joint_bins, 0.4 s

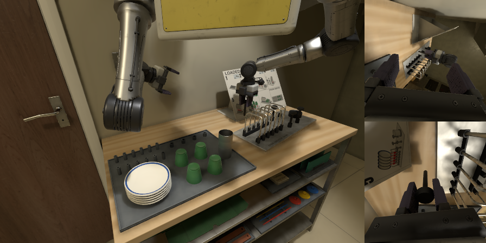R joints 56 32 -100 103 54 -71 -64, 392 -112 129, 0 0 -100, -59 -81 0, 30. L joints -33 0 25 136 69 -72 21, 277 248 266, 65 -61 -45, 24 -39 89, 94. Torso joints 578. Base. Camera -529 -30 474, 86 25 -45, 25 -97 -6

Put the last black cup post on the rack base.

135 142 131 132 137 130 115 70 128 128 128 128 128 128 128 255 128 128 128 128
